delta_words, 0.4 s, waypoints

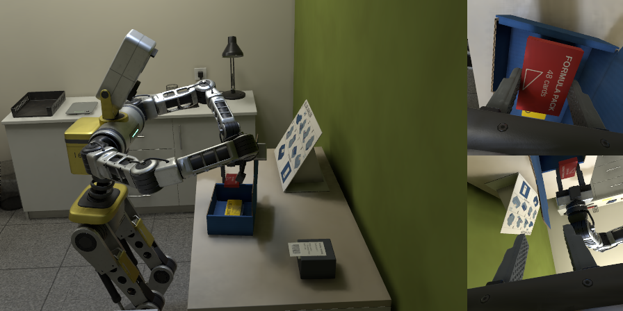R 33 706 1543, 8 53 85, -100 0 9, 45. L -32 933 1822, 0 100 1, 100 0 -9, 56. Base. Camera 1059, -1 41 91, 100 3 0

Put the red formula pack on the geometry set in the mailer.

R down 1 L left 1 down 39 near 72 ccw 1 close 5 B500500500
